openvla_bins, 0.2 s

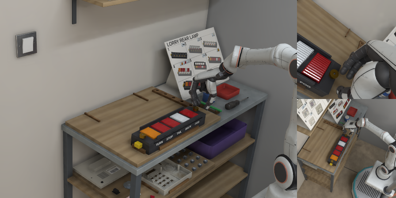R 235 21 1959, -8 89 44, -74 -35 58, 29, tips 22 41 176, 34 92 178, 9 91 178, -14 57 94, -31 55 84. Camera 969, 7 -89 -45

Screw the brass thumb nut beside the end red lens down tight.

108 129 123 128 128 128 55 128 128 128 128 128 128 128 128 128 128 128 128 128 128 128
